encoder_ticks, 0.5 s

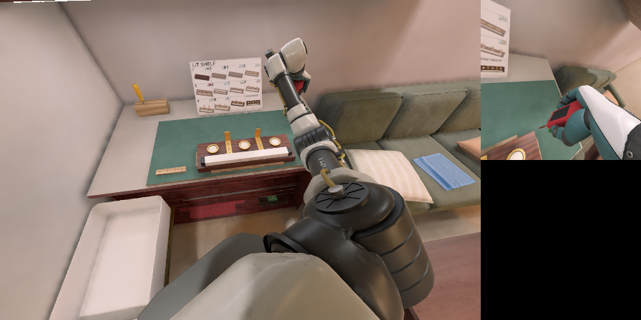R joints 40 45 70 5 -93 53, 467 -661 282, 0 0 -100, 24 -97 0, 34, tips 15 23 124, 21 72 125, 4 73 125, -12 72 122, -28 87 110. Torso joints 416. Base. Head -38 52. Camera 55 -53 711, 48 -38 -79, -61 -79 0
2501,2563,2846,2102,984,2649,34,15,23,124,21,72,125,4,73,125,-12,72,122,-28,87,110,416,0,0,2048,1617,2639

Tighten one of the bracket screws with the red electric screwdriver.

2411,2519,3008,2127,956,2632,19,16,64,106,20,47,117,4,58,120,-12,65,120,-28,87,110,416,0,0,2048,1618,2639
